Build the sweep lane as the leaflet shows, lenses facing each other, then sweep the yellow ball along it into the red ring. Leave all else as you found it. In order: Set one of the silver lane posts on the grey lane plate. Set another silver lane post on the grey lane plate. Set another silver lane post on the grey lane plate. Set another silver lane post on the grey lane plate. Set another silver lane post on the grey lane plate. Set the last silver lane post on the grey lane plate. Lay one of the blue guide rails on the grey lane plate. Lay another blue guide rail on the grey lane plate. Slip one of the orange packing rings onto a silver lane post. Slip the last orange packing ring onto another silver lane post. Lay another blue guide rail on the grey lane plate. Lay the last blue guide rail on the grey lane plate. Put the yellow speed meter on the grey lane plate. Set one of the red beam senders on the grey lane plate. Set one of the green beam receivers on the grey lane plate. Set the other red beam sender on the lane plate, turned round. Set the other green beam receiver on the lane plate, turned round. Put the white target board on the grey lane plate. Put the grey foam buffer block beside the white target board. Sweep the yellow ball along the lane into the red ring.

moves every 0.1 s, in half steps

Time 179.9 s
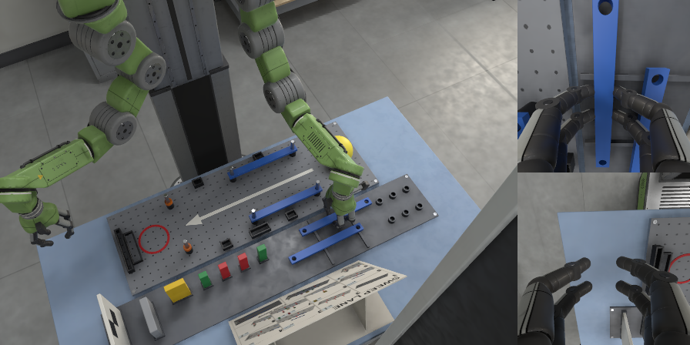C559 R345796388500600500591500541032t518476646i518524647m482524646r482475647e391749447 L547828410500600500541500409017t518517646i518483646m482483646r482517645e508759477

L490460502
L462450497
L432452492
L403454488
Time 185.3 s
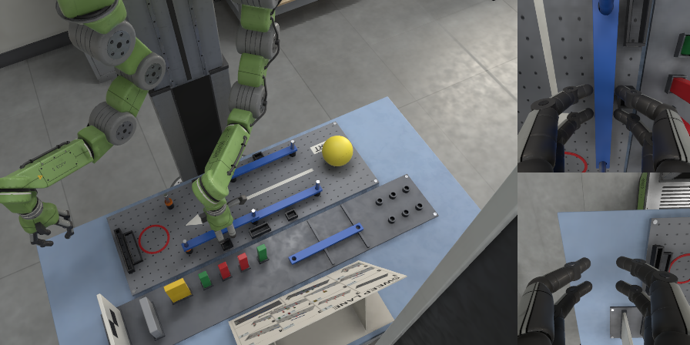C559 R345796387500600500591500541032t518476646i518524647m482524646r482475647e391749447 L459821398500600500541500409028t518522646i518478646m482478646r482522646e483759471

Lt500501500m500498500
Lt500502500
Li500499500
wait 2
L501476503
L508452501t500499500
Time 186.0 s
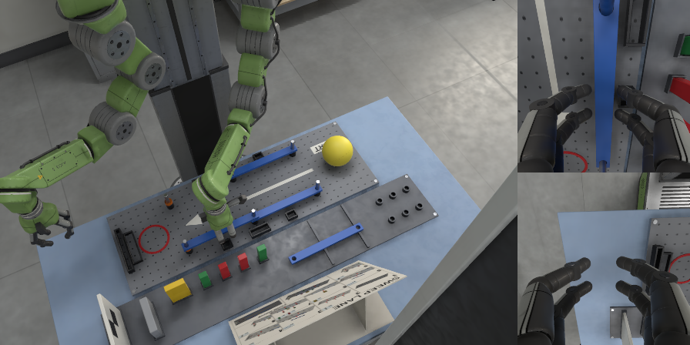C559 R345796387500600500591500541032t518476646i518524647m482524646r482475647e391749447 L459819398500600500541500409032t518524646i518476646m482476646r482523646e483759471

L529446499
L554452497
L586464494
L609476491
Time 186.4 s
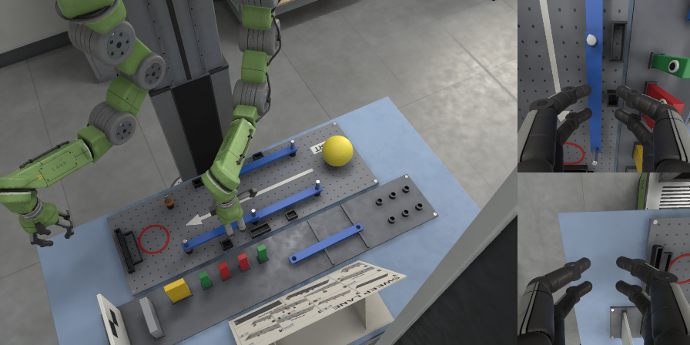C559 R345796388500600500591500541032t518476646i518524647m482524646r482475647e391749447 L470809397500600500541500409031t518523646i518476646m482476646r482523646e486757472

L620488489
L624494491501498498500
L624498491
L625500489
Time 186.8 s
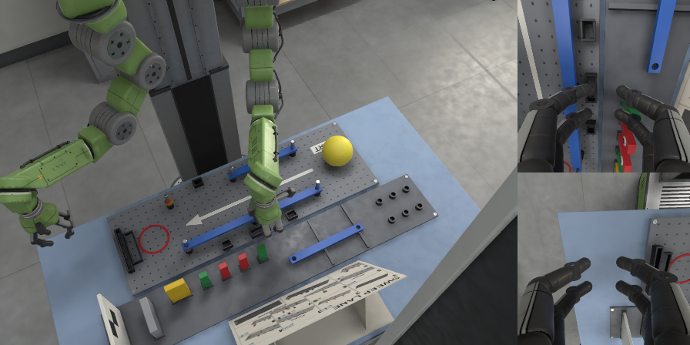C559 R345796387500600500591500541032t518476646i518524647m482524646r482475647e391749447 L496807395499600500542501409031t518523646i518476646m482476646r482523646e494756471

L623504488
L622508490
L624512491498498499500
L621518492
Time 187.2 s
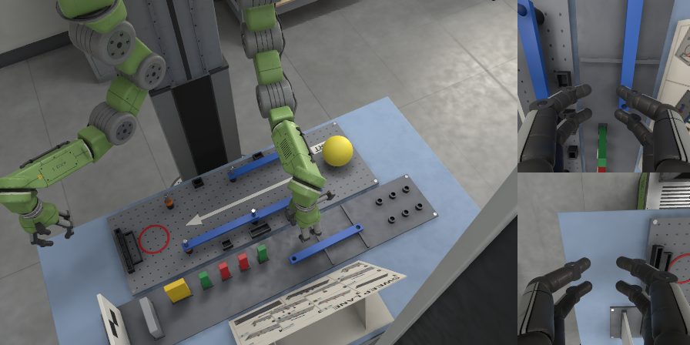C559 R345796387500600500591500541032t518476646i518524647m482524646r482475647e391749447 L522809392499600500542501409031t518523646i518476646m482476646r482523646e503754466

L611528492
L595540493
L558546497
L524544500
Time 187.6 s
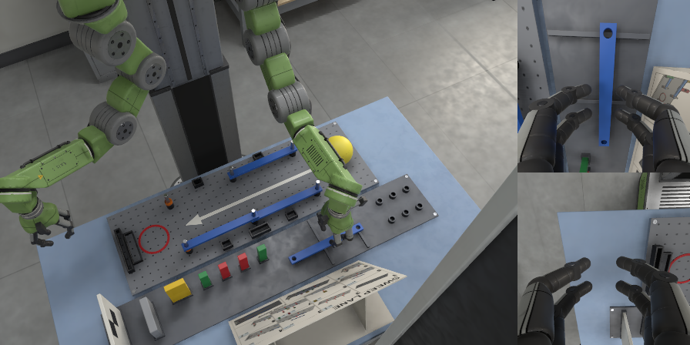C559 R345796387500600500591500541032t518476646i518524647m482524646r482475647e391749447 L541817391499600501543501410031t518523646i518476646m482476646r482523646e511752461

L506528501
hold
hold
hold
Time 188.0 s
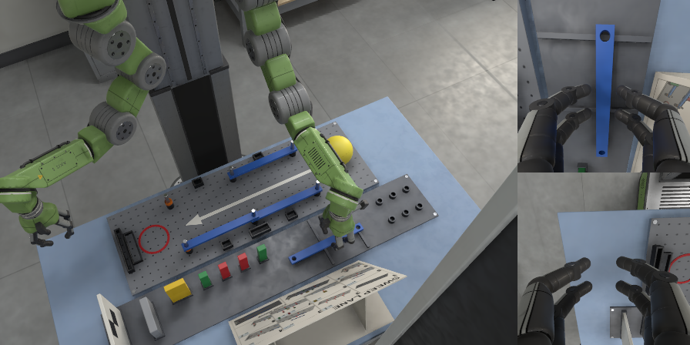C559 R345796388500600500591500541032t518476646i518524647m482524646r482475647e391749447 L542821391500600500543500410031t518523646i518476646m482476646r482523646e512753461

L499514502
L497530501
L499534502
L499528502
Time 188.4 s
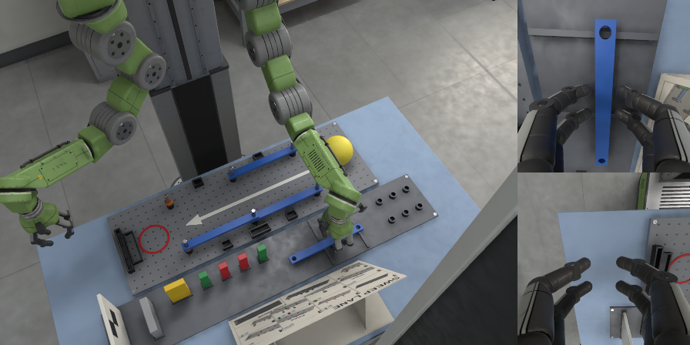C559 R345796388500600500591500541032t518476646i518524647m482524646r482475647e391749447 L542825390500600500543500410031t518523646i518476646m482476646r482523646e512753461

L501518503
hold
hold
Lt500498500i500502500m500502500r500498500
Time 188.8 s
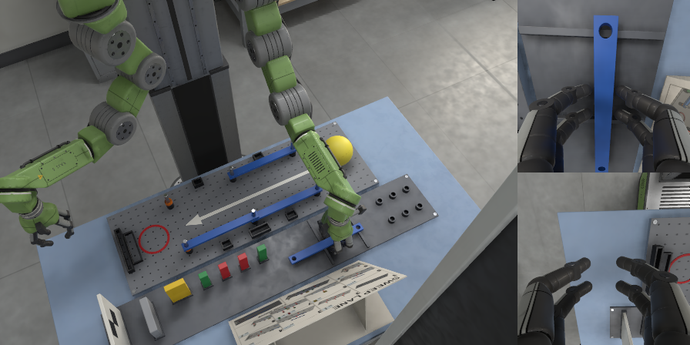C559 R345796388500600500591500541032t518476646i518524647m482524646r482475647e391749447 L542828390500600500543500410031t518523646i518476646m482476646r482523646e512753461

Lt500496500i500508500m500508500r500496500
Li500509500m500506500r500496500
Lt500496500i500504500r500496500
Lt500501500i500499500m500505500r500496500
Lt500496499i500507498m500507498r500494498
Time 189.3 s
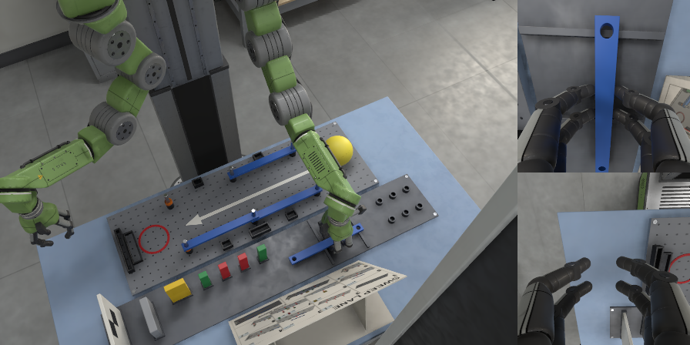C559 R345796387500600500591500541032t518476646i518524647m482524646r482475647e391749447 L542828390500600500543500410022t518520647i518481647m482482647r482520647e512753461

Lt500486495i500523491m500521491r500480492
Lt500476489i500534482m500533482r500467483
Lt500474487i500536479m500536479r500463479
Li500535480m500535480
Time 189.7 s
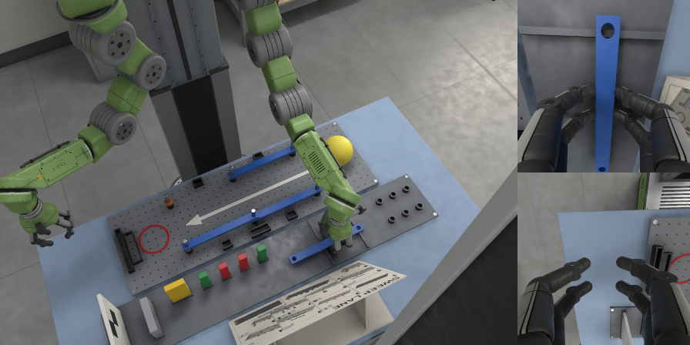C559 R345796387500600500591500541032t518476646i518524647m482524646r482475647e391749447 L542828390500600500543500410018t518518646i518485646m482484646r482518646e512753461

Lr500465480
hold
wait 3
L498498504
hold
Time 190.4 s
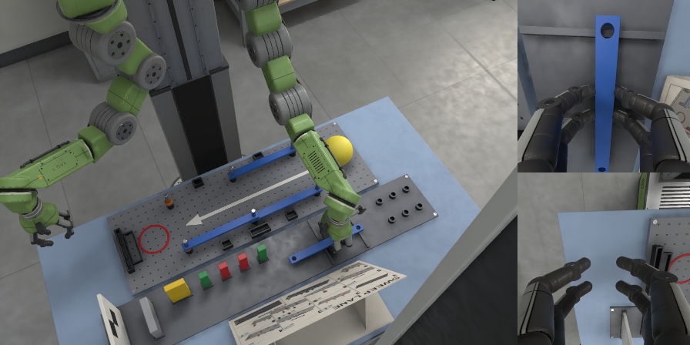C559 R345796387500600500591500541032t518476646i518524647m482524646r482475647e391749447 L542828391500600500543500410017t518518646i518484646m482484646r482518646e512753461

hold
hold
L501474503
L497448503
L482422507
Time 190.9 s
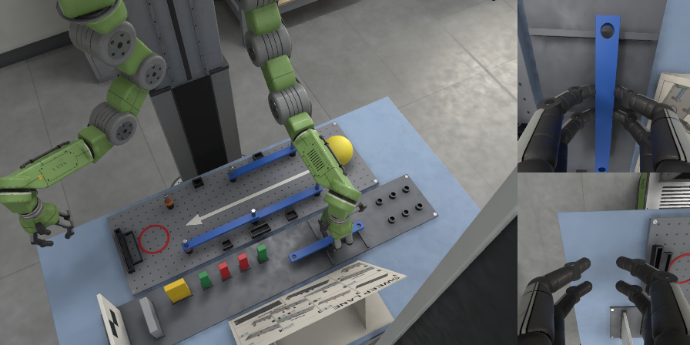C559 R345796387500600500591500541032t518476646i518524647m482524646r482475647e391749447 L542823391500600500543500410017t518518646i518484646m482484646r482518646e511753462

L461408514
L432410521
L407426527
L392446533
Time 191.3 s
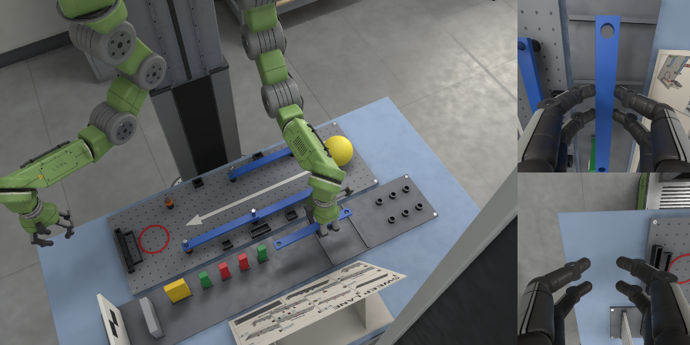C559 R345796388500600500591500541032t518476646i518524647m482524646r482475647e391749447 L528805394500600499543499410017t518518646i518484646m482484646r482518646e505754468

L386462537
L382478540
L382486545
L382494551
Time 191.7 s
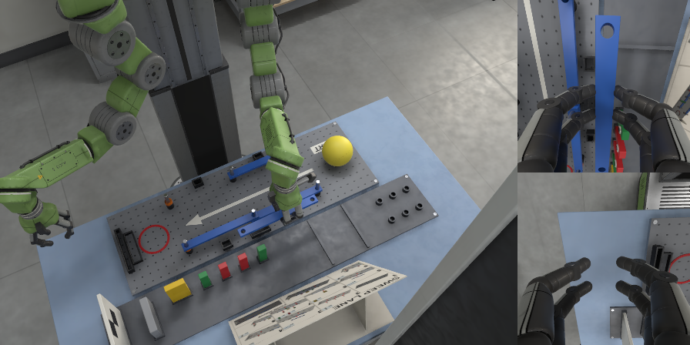C559 R345796388500600500591500541032t518476646i518524647m482524646r482475647e391749447 L507800401501600499543499410017t518518646i518484646m482484646r482518646e496755477

L384498556502502501500
L386500562
L389500565
L393502571
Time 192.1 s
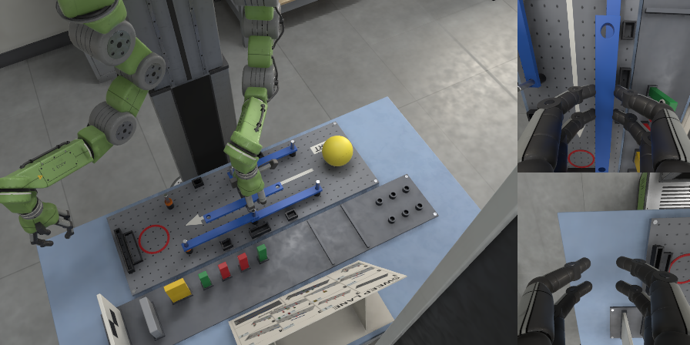C559 R345796388500600500591500541032t518476646i518524647m482524646r482475647e391749447 L479799414501600499542499409017t518518646i518484646m482484646r482518646e491758488

L395502576
L397504577
L400508579
L411518575
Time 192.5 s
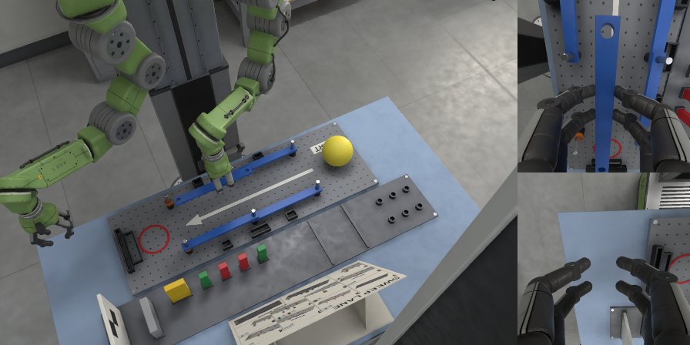C559 R345796387500600500591500541032t518476646i518524647m482524646r482475647e391749447 L457800429501600499542499409017t518518646i518484646m482484646r482518646e489760496

L426528566
L453536543
L480536520
L495524507
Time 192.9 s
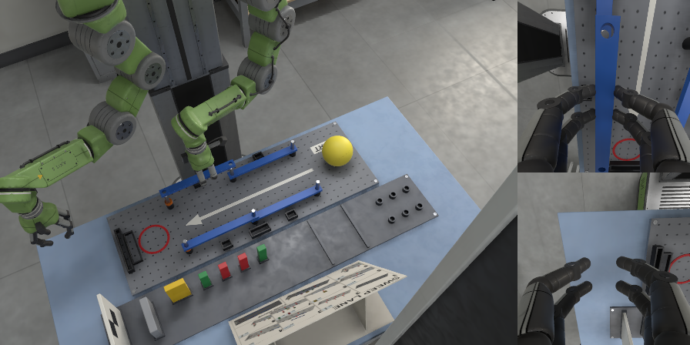C559 R345796388500600500591500541032t518476646i518524647m482524646r482475647e391749447 L446807439501600500542499409017t518518646i518484646m482484646r482518646e490763498

hold
hold
hold
L500502504501500503500
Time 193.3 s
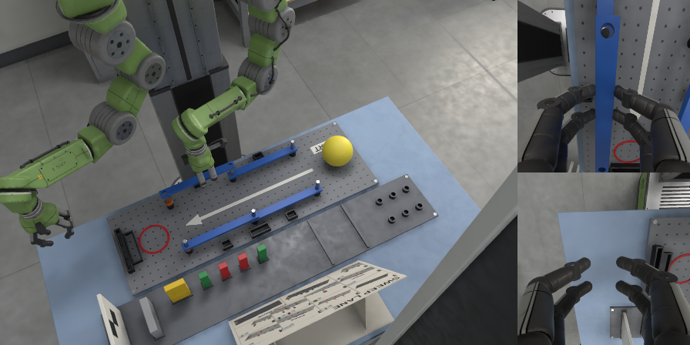C559 R345796387500600500591500541032t518476646i518524647m482524646r482475647e391749447 L445808438501600500542500409017t518518646i518484646m482484646r482518646e490764499

L500506504
L500508504501500503500
L501508503
L503506503
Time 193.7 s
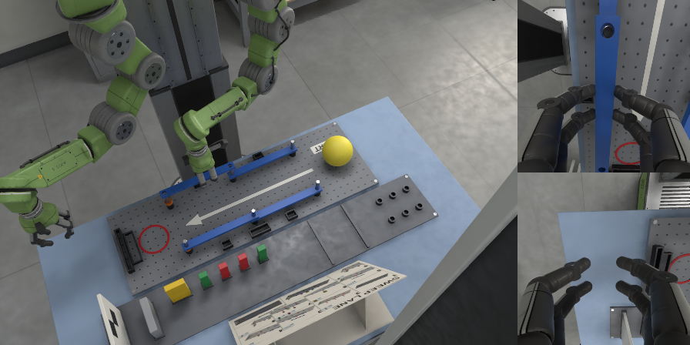C559 R345796388500600500591500541032t518476646i518524647m482524646r482475647e391749447 L445810439499600501542501409017t518518646i518484646m482484646r482518646e490764499

L501504503
L501506503
L501508503
L501508503
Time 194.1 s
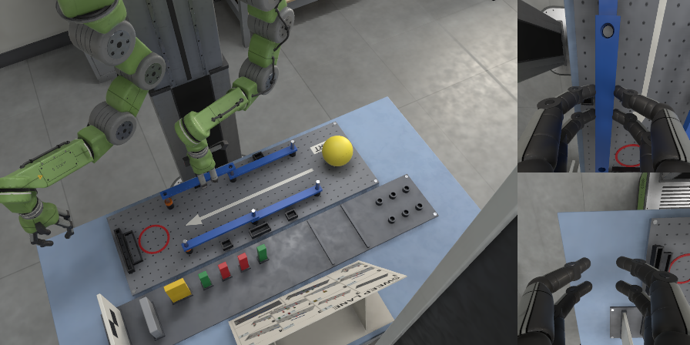C559 R345796388500600500591500541032t518476646i518524647m482524646r482475647e391749447 L445812439499600501542502409017t518518646i518484646m482484646r482518646e490765499

hold
hold
L502510501
L502520501
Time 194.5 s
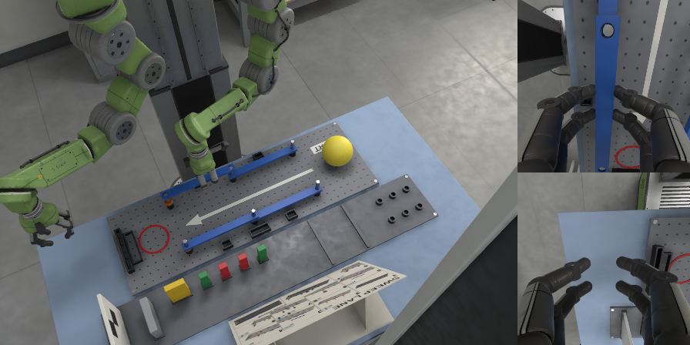C559 R345796388500600500591500541032t518476646i518524647m482524646r482475647e391749447 L445813439499600501542501409017t518518646i518484646m482484646r482518646e491765500

L501524503
L501524503
L501526503
L501522503
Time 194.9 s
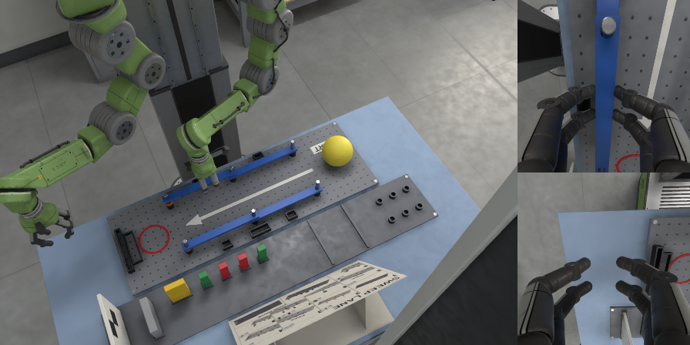C559 R345796388500600500591500541032t518476646i518524647m482524646r482475647e391749447 L445819439499600501542502409017t518518646i518484646m482484646r482518646e491766500

L501512503i500536479m500534481r500466482
hold
hold
Lt500481492i500528486m500527487r500473488
Lt500493498i500510497m500510497r500490497
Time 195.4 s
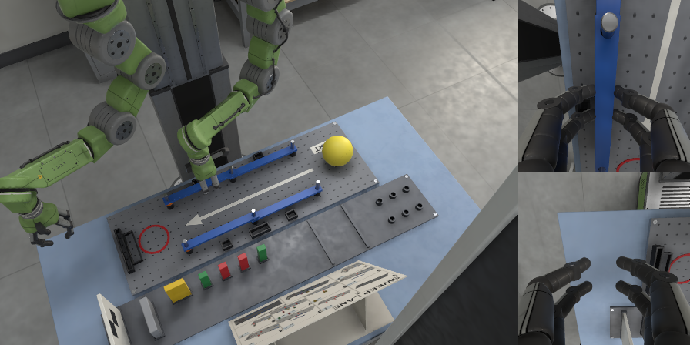C559 R345796388500600500591500541032t518476646i518524647m482524646r482475647e391749447 L445820439499600501542501409018t518518646i518484646m482484646r482518646e491766500

Lt500501500i500499500m500499500r500501500
Lt500501500m500499500
L501502503t500502500i500499500m500499500r500501500
Lt500502500i500499500m500498500r500501500
Lt500503500i500497500m500497500r500502500
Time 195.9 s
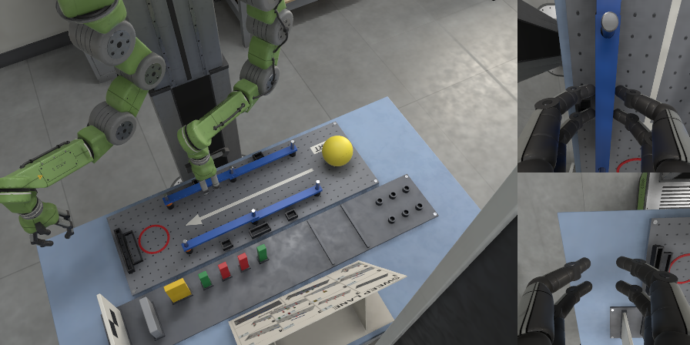C559 R345796388500600500591500541032t518476646i518524647m482524646r482475647e391749447 L445820439499600501542501409023t518521646i518482646m482481646r482520646e491766500

Lr500502500
Lt500500499
Lt500499500i500497500m500497500
Lt500500501i500497500r500501500
Lt500501501r500501500
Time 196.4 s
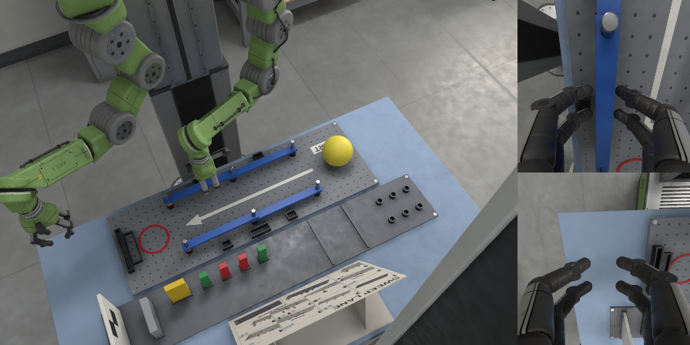C559 R345796388500600500591500541032t518476646i518524647m482524646r482475647e391749447 L445821439499600501542501409030t518523647i518477646m482477646r482523646e491766500

Lr500501500
Lt500501500i500499500m500499500r500501500
hold
R504498500t500502501i500497500m500498501r500503500 L502494501
R523498493500494500500t500502500i500495499m500497500r500505499 L502472501
R545496482500488500500t500508498i500486496m500488497r500513496 L505450498500498500500
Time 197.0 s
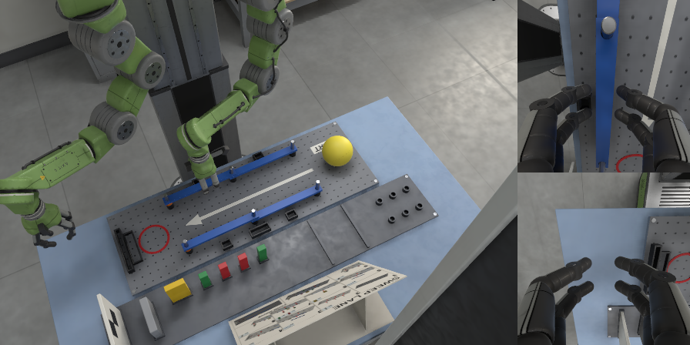C559 R348796386500600500590500544027t518478646i518521646m482522647r482479646e392749447 L445817439499600501542501409032t518524647i518476646m482476647r482524646e491766500

R574494471500476500500t500502499i500496499m500496499r500503499 L519448486500496500500
R596494461500462500500t500499501i500503501m500501501r500497501 L541458472500494500500
R607494455500448500500r500494502 L568470455501490498500
R610494454500440500500 L593480442501484498500
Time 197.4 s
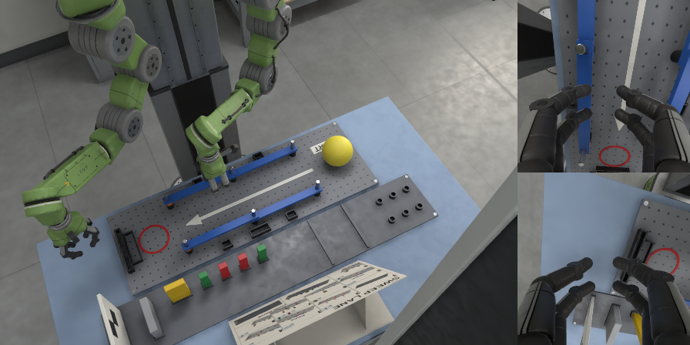C559 R368795377499600501572500569026t518478647i518520646m482520647r482479646e396749447 L456808431499600501548502412032t518524647i518476646m482476647r482524646e490764498

R609496456498434499500 L611484441501480498500
R604494456499430497500m500501500 L616486448498478499500
R602494457499430497500 L622486460499474497500
R602492457499430497500 L627486470499472497500
